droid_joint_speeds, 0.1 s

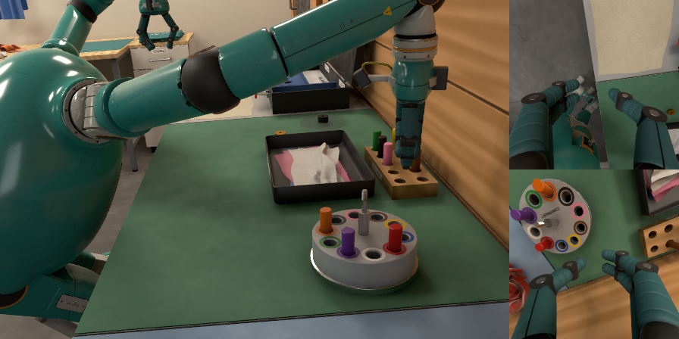R joints 100 112 -55 53 98 -109 -66, 393 -699 153, 2 2 -100, 80 60 2, 22, tips 0 -20 145, 12 19 146, -12 19 147. L joints 145 85 -70 108 -58 113 17, 426 245 232, 1 0 -100, 71 -71 0, 42, tips 0 30 146, 12 -29 147, -12 -29 146. Torso joints 297. Base. Camera -164 -1115 433, 51 76 -40, 81 -58 -7

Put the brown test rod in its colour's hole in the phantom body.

[0.18, -0.40, 0.23, 0.01, -0.34, -0.15, -0.03, 0.82, 0.000, 0.000, 0.000, 0.000, 0.000, 0.000, 0.000, 0.000, 0.000, 0.00, 0.00, 0.00, 0.00, 0.00, 0.00, 0.00, 0.67, 0.000, 0.000, 0.000, 0.000, 0.000, 0.000, 0.000, 0.000, 0.000, 0.000, 0.000, 0.000, 0.00]
